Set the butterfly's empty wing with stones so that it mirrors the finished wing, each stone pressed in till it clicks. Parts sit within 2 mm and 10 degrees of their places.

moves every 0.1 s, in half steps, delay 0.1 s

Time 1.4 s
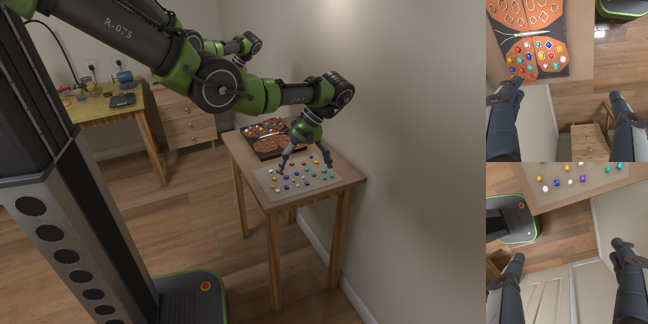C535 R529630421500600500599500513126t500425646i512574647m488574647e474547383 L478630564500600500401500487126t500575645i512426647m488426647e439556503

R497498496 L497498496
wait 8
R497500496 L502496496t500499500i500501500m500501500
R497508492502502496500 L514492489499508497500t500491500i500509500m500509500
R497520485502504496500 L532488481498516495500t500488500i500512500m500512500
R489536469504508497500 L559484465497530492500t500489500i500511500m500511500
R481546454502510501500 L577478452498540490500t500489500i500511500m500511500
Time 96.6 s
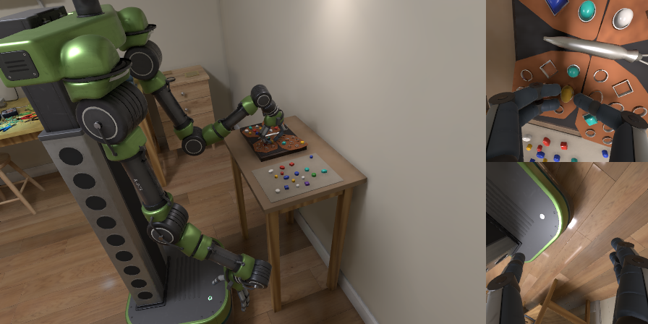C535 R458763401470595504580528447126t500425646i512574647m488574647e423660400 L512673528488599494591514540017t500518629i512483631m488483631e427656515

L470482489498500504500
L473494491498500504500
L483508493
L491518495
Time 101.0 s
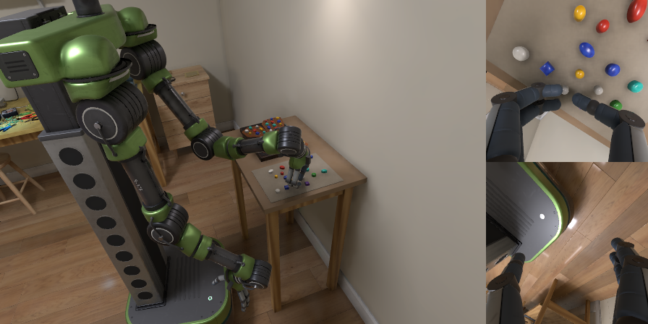C535 R458763401470595505580528447126t500425646i512574647m488574647e423660400 L531676456500600500558500582013t500516630i512486630m488485630e448641483

L501500494
hold
hold
hold
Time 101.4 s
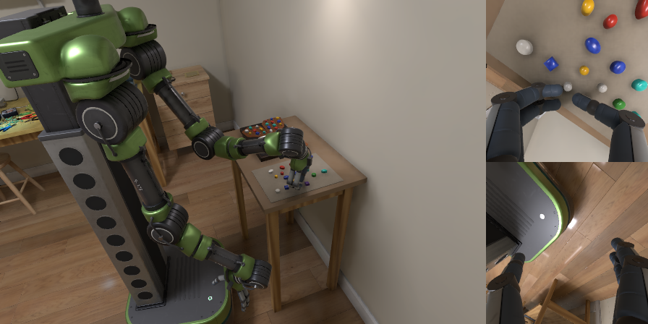C535 R458763401470595505580528447126t500425646i512574647m488574647e423660400 L531676455500600500557500582013t500516630i512486630m488485630e449641482

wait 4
L496498503
hold
hold
L498500504
hold
hold
L499506502
L499514502501500498500
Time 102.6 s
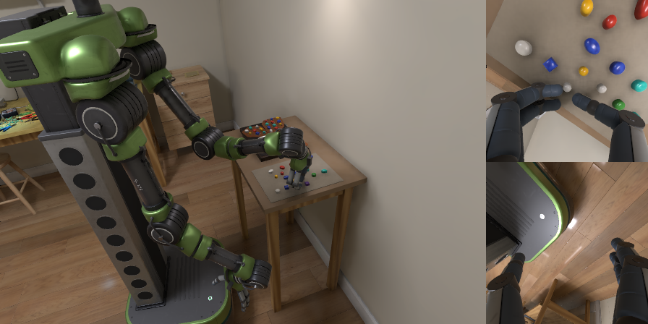C535 R458763401470595505580528447126t500425646i512574647m488574647e423660400 L531677455500600500557500582013t500516630i512486630m488485630e449641483

L499522502
L497524501
L496520503
L497514501
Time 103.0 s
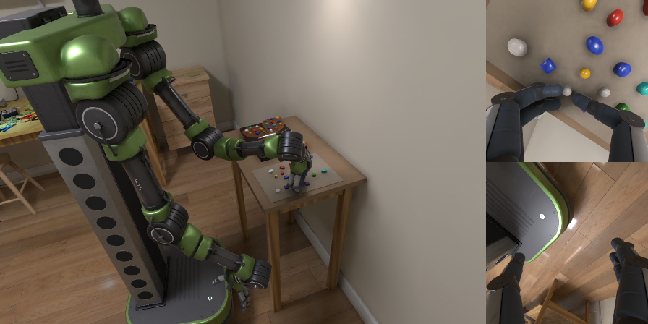C535 R458763401470595505580528447126t500425646i512574647m488574647e423660400 L531680455500600501557499582013t500516630i512486630m488485630e448642483

L497508501
L497506501t500501500
hold
Lt500497501i500504500m500504500
Lm500505500
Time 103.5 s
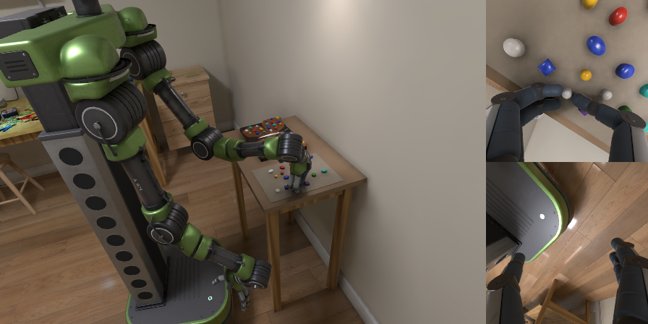C535 R458763401470595505580528447126t500425646i512574647m488574647e423660400 L532681455501600501557499582012t500515628i512486630m488486630e448642483

Lt500496501i500504500m500505500
Lt500501500i500500499m500500499
Lt500501500m500499500
Lt500499500i500502499m500500499
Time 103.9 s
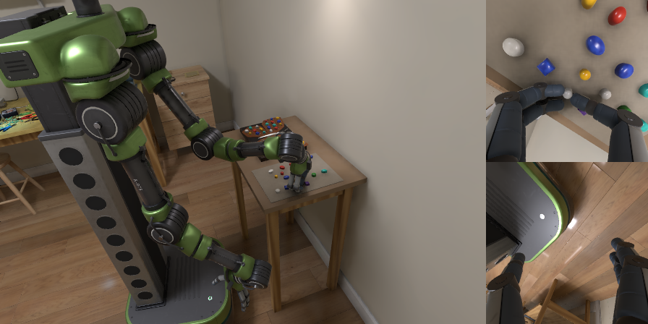C535 R458763401470595505580528447126t500425646i512574647m488574647e423660400 L532681455501600501557499582008t500514628i512488630m488489630e448642483

Li500502500m500501500
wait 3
L496502500
hold
L497500501
hold
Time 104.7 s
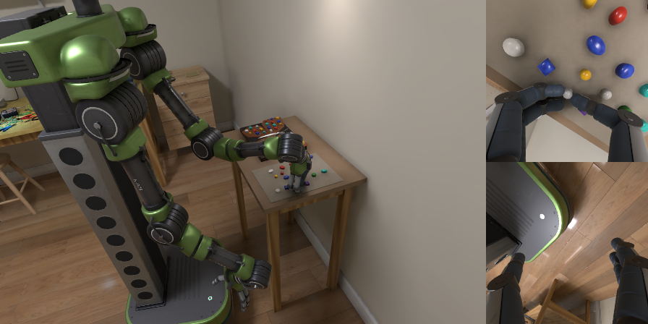C535 R458763401470595505580528447126t500425646i512574647m488574647e423660400 L532681455501600501557499582007t500513629i512488631m488490630e448642483

L497494501
L497488501
L497482501
L498476504
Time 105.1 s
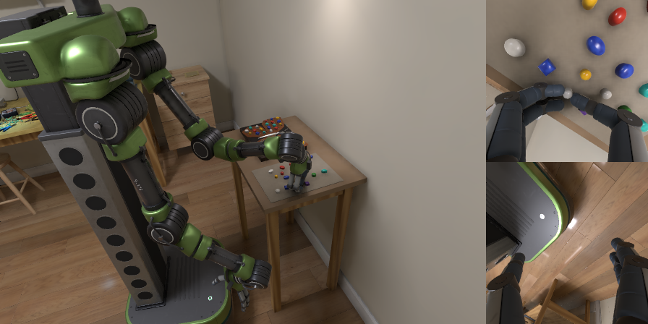C535 R458763401470595505580528447126t500425646i512574647m488574647e423660400 L531681455500600501557499582007t500513629i512488631m488490630e448642483

L495474518
L491472538497498501500
L486480565497496501500
L483488588497496501500
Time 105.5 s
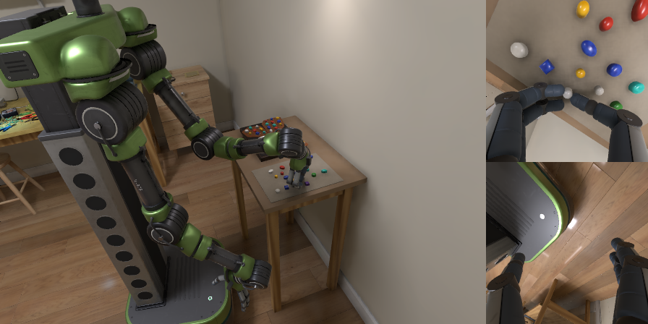C535 R458763401470595505580528447126t500425646i512574647m488574647e423660400 L531676459500600500556500583007t500513629i512488631m488490630e447643485

L481492610499496502500
L478490624499496502500
L479482631499496502500
L478474633497496501500
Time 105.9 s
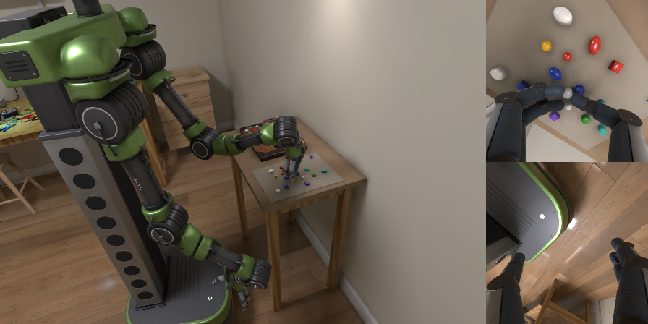C535 R458763401470595505580528447126t500425646i512574647m488574647e423660400 L529675474499600499555501584007t500513629i512488631m488490630e444647492

L478468633497496501500
L476466632499496502500
L476474632499496502500
L476484632499496502500
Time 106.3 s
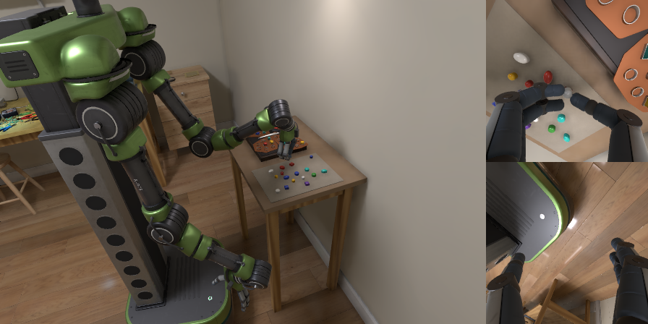C535 R458763401470595505580528447126t500425646i512574647m488574647e423660400 L525670496499600497553503585007t500513629i512488631m488490630e440650501

L478494633499496502500
L477498630499496502500
L478502624499496502500
L479506613499496502500
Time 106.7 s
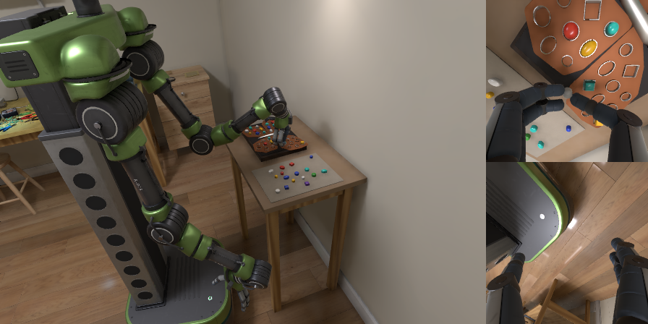C535 R458763401470595505580528447126t500425646i512574647m488574647e423660400 L522669518498600496551505586007t500513629i512488631m488490630e438652509

L482510595499496502500
L486510574497496501500
L491508552
L493504535500498500500
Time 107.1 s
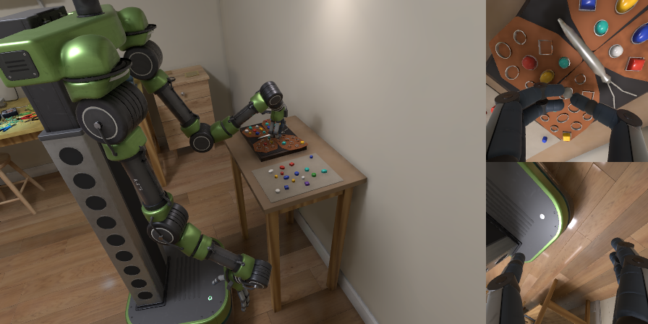C535 R458763401470595504580528447126t500425646i512574647m488574647e423660400 L519670535497600494549506587007t500513629i512488631m488490630e436653515

hold
hold
L499500502
hold
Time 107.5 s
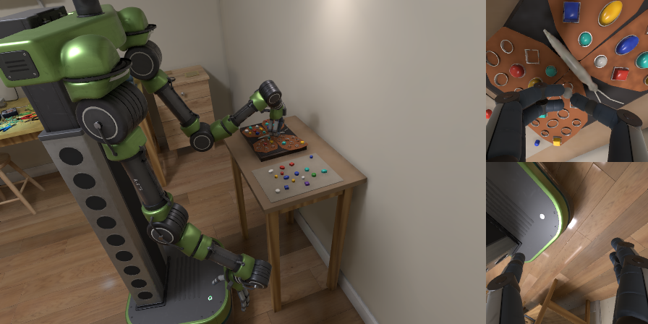C535 R458763401470595504580528447126t500425646i512574647m488574647e423660400 L519671539497600494548506588007t500513629i512488631m488490630e436653516

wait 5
L497498496
hold
hold
hold
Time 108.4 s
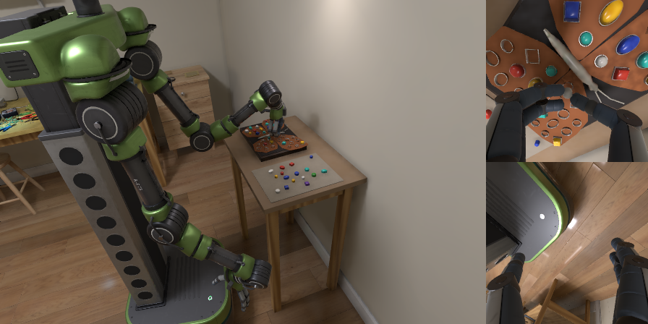C535 R458763401470595504580528447126t500425646i512574647m488574647e423660400 L519671539497600494548506588007t500513629i512488631m488490630e436653516

hold
L498504499498498499500
L498510499
L498514499
L498514499
L498512499
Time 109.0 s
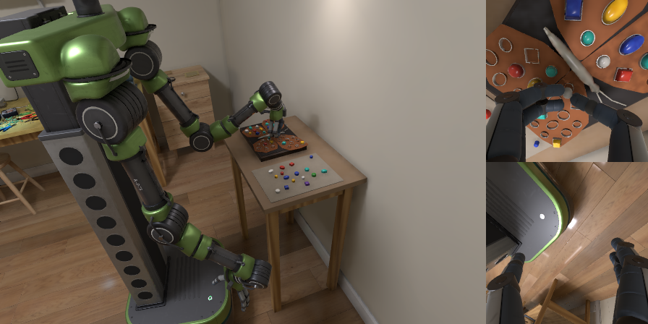C535 R458763401470595504580528447126t500425646i512574647m488574647e423660400 L519672539497600494547507588007t500513629i512488631m488490630e435653516

L498510499
L498508499
hold
Li500501500
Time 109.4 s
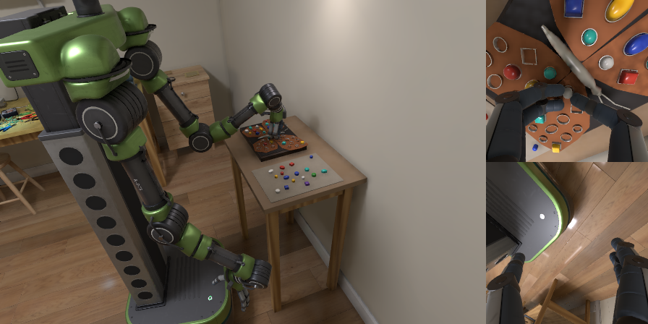C535 R458763401470595504580528447126t500425646i512574647m488574647e423660400 L519674538497600494547507588007t500513629i512489631m488490630e434653516

Lt500501500i500499500m500499500
Lt500503500i500497500m500497500
Lt500503500
hold
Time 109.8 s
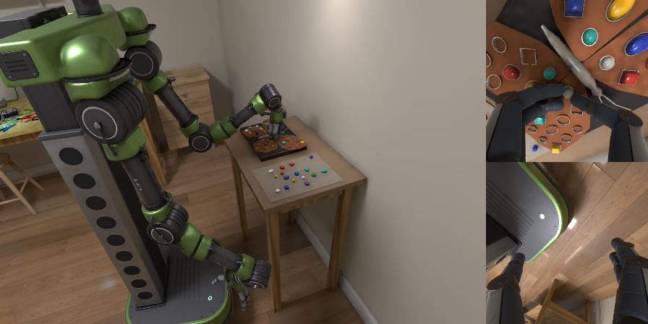C535 R458763401470595504580528447126t500425646i512574647m488574647e423660400 L519674538497600494547507588010t500514629i512487630m488488630e434654516

Li500498500m500498500
Li500499500
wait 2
L499486502496500503500m500499501
L498474499494500503500
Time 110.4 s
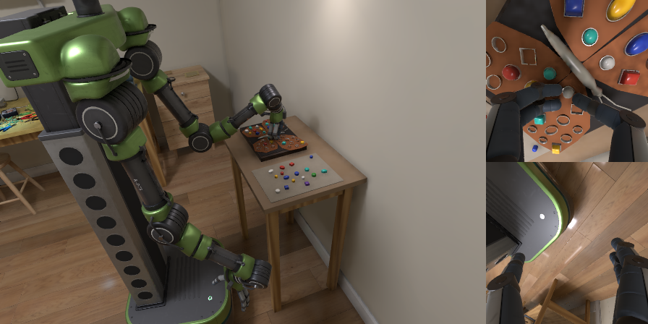C535 R458763401470595504580528447126t500425646i512574647m488574647e423660400 L519674538497600494547507588013t500516629i512485631m488486630e434654516

L490466493490500506500
L481470484487500507500
L478482482487500507500
L480494483490500506500
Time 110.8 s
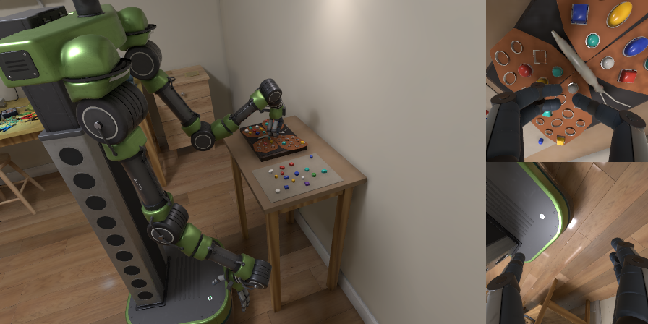C535 R458763401470595504580528447126t500425646i512574647m488574647e423660400 L517670536493599487547515587014t500516629i512485631m488485631e437652517

L487508491
L493516496
L497524501
L499524502
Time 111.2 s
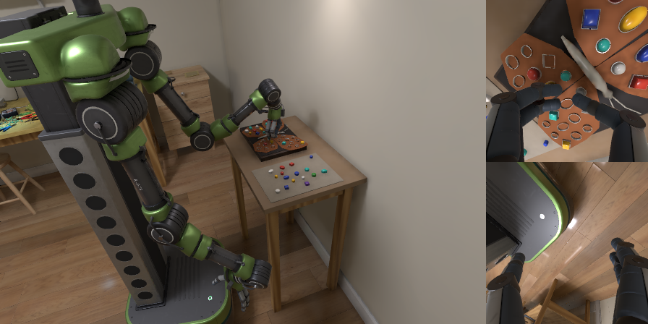C535 R458763401470595504580528447126t500425646i512574647m488574647e423660400 L515671535492598485547517587013t500515628i512485631m488485631e436653517

L500526504t500501501
L500528504t500503503
L501528503
Lt500507507
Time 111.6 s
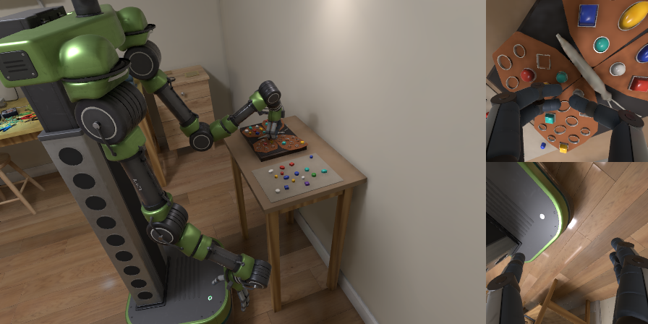C535 R458763401470595505580528447126t500425646i512574647m488574647e423660400 L516673536493599485547516587008t500510624i512485631m488485631e435653517

L496524498t500509508
L496518495t500511510
L495500493t500513511
L493478492t500517511i500498500m500498500
L496472500t500517510
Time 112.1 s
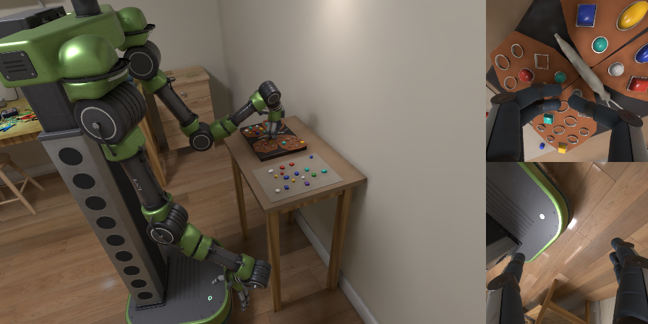C535 R458763401470595505580528447126t500425646i512574647m488574647e423660400 L516673536493599486546516587009t500511625i512485631m488485631e435653517

L502474514t500516507
L504482522
L503490520t500500499
L501494512t500492495
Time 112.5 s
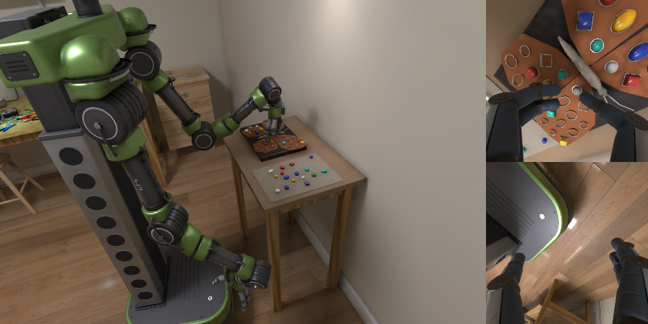C535 R458763401470595505580528447126t500425646i512574647m488574647e423660400 L516669537492598485546517587027t500528635i512483631m488483631e437652518

Lt500491495
hold
Lt500497498
hold
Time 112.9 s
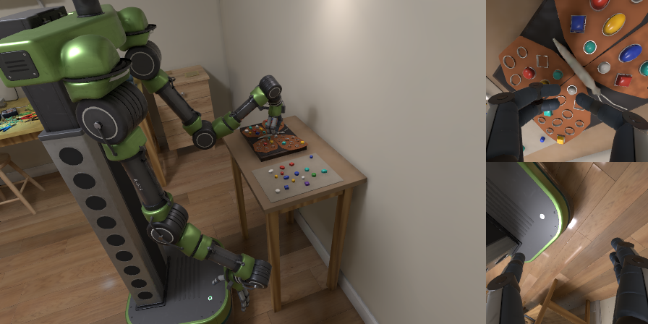C535 R458763401470595504580528447126t500425646i512574647m488574647e423660400 L516668539491598485547518587019t500519630i512483631m488483631e438652518

hold
L506498488501498498500
L517500473501494498500
L533500450504490497500
L544500433505488498500
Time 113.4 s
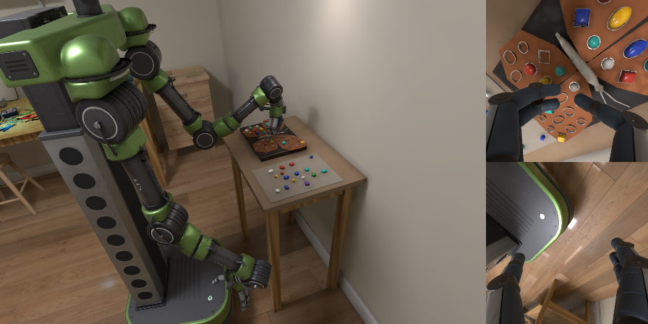C535 R458763401470595504580528447126t500425646i512574647m488574647e423660400 L519668535493599485544517588018t500519629i512483631m488483631e440651517

L554498418506488497500
L561498408506486497500
L564498403506486497500
L565498401506486497500
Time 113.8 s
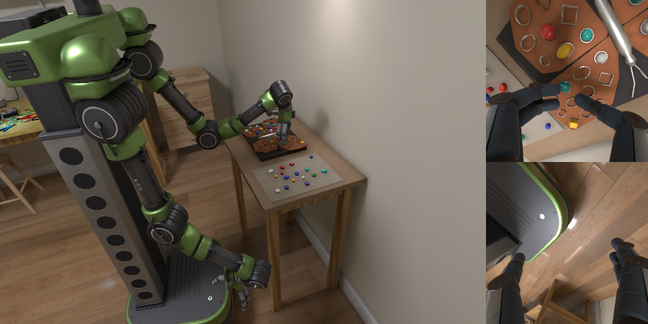C535 R458763401470595504580528447126t500425646i512574647m488574647e423660400 L527669523495599488538513591018t500519629i512483631m488483631e444649513

L565498401506486497500
L565500401506486497500
L565504401506486497500
L565514401506486497500
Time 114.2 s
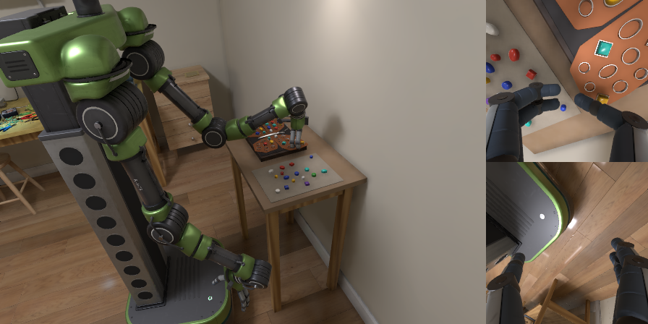C535 R458763401470595504580528447126t500425646i512574647m488574647e423660400 L538669506497600492531509595018t500519629i512483631m488483631e453643505

L567528402506486497500
L567540402506486497500
L561536408506486497500
L555524416506486497500
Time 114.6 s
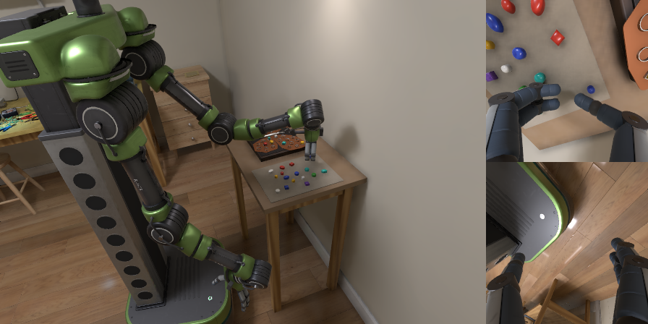C535 R458763401470595504580528447126t500425646i512574647m488574647e423660400 L550674490499600496523505597018t500519629i512483631m488483631e463634497

L545510431505488498500
L536504444504490497500
L524502463504492497500
L514500473504494497500
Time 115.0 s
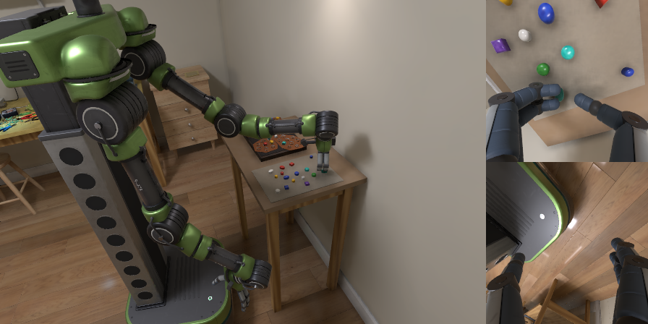C535 R458763401470595505580528447126t500425646i512574647m488574647e423660400 L558676478500600499517501599018t500519629i512483631m488483631e472622488

L506500488501496498500
hold
hold
hold
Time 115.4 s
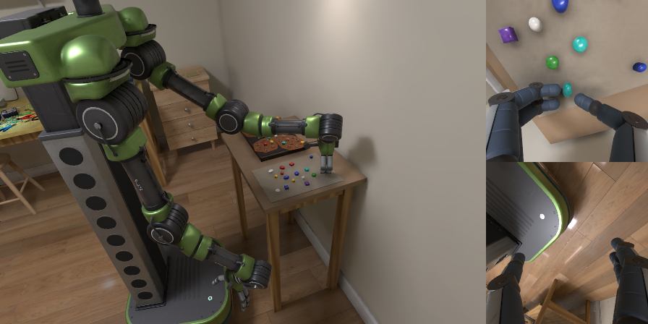C535 R458763401470595505580528447126t500425646i512574647m488574647e423660400 L559676476501600500514500599018t500519629i512483631m488483631e474617486

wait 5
L496498503
hold
hold
hold
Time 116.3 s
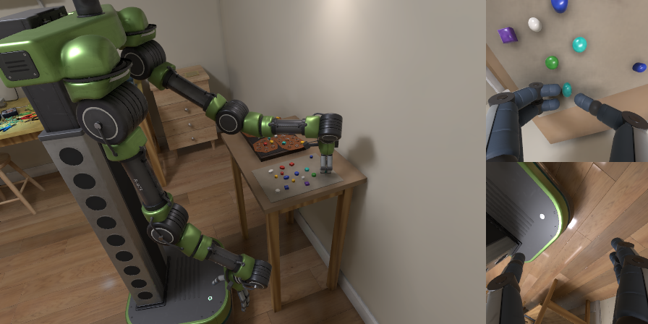C535 R458763401470595505580528447126t500425646i512574647m488574647e423660400 L559676476501600500514500599018t500519629i512483631m488483631e474617486

L498506504500494500500
L497514505501490503500
L495522504
L496524503500494500500
L497520501
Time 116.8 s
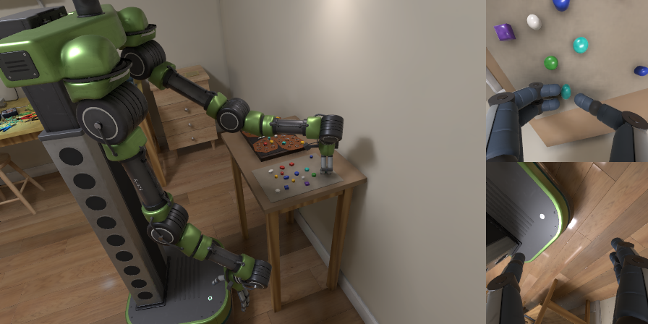C535 R458763401470595505580528447126t500425646i512574647m488574647e423660400 L559679476499600500510500599018t500519629i512483631m488483631e476615486

L497514501
L497506501500500500500
hold
L497504501t500500501
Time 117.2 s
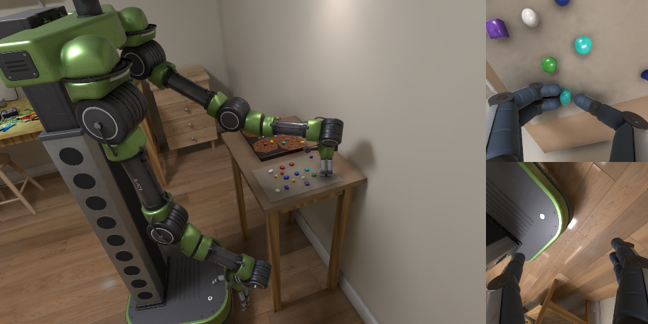C535 R458763401470595505580528447126t500425646i512574647m488574647e423660400 L559681476500600500509500600018t500518629i512483631m488483631e476614486

Lt500497501i500504500m500505500
Lt500496501i500505500
Lt500496501i500505500m500505500
Lt500496501i500504500
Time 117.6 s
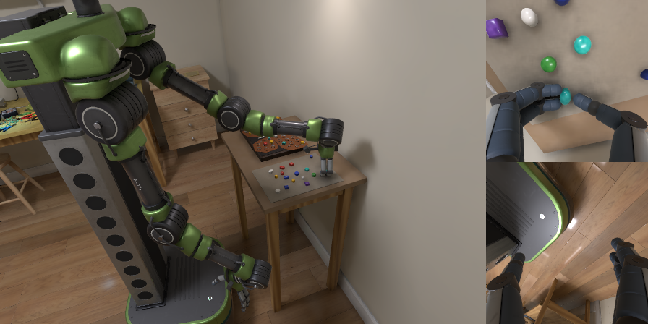C535 R458763401470595505580528447126t500425646i512574647m488574647e423660400 L559681476500600500509500600011t500515629i512487631m488487631e476614486

Lt500499500i500501499m500501499
Lt500499499i500501499m500502499
Lt500498499i500502499m500503499
hold
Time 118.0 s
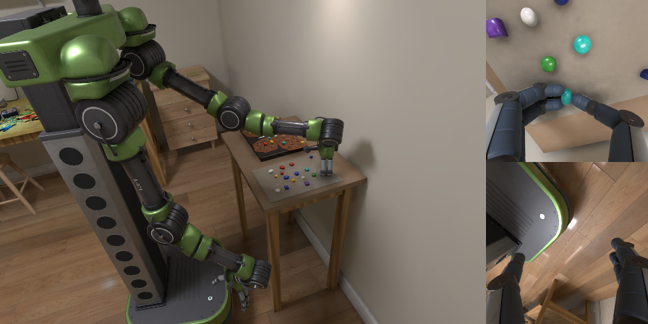C535 R458763401470595505580528447126t500425646i512574647m488574647e423660400 L559681476500600500509500600009t500514628i512488631m488488631e476614486

hold
L496502500
L496500500
hold
L496498500
L496494500
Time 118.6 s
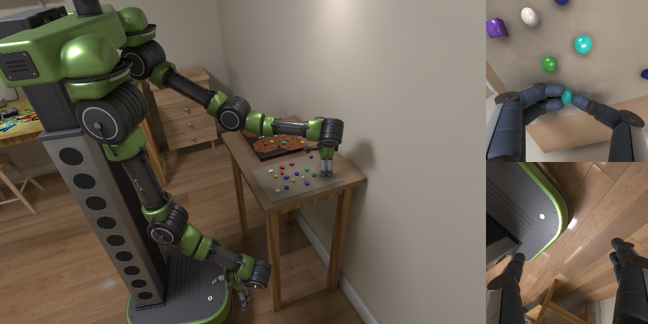C535 R458763401470595505580528447126t500425646i512574647m488574647e423660400 L559681476500600500509500600009t500514629i512488631m488489631e476614486

L496488500
L497480501
L496476503500502500500
L486474511500510500500
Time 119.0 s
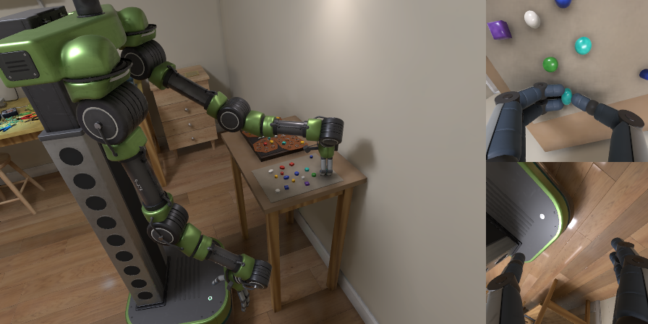C535 R458763401470595505580528447126t500425646i512574647m488574647e423660400 L559680476500600500509500600009t500514629i512488631m488489631e476615486

L474474520498518499500
L456480533497530501500
L441486544497538501500
L427490554497544501500
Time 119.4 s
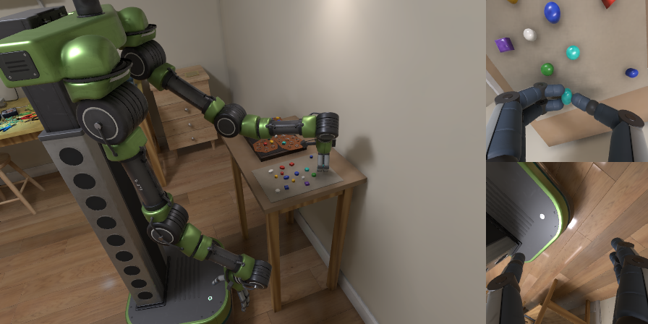C535 R458763401470595505580528447126t500425646i512574647m488574647e423660400 L555675479500600499521501598009t500514629i512488631m488489631e467628490

L418488559497546501500
L411478562497546501500
L410468564497546501500
L410466564499546502500
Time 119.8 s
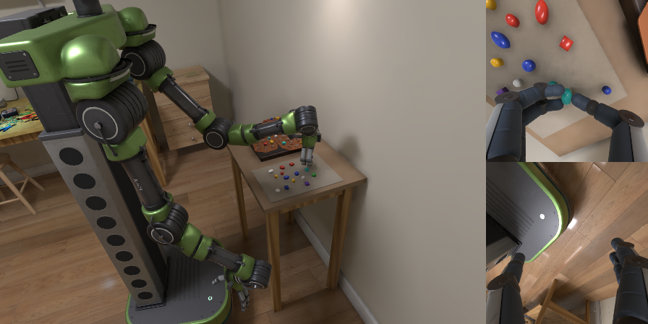C535 R458763401470595505580528447126t500425646i512574647m488574647e423660400 L542673489499600498545503589009t500514629i512488631m488489631e452643497

L413468563499546502500
L413478563499546502500
L413488563498546504500
L413496563498546504500
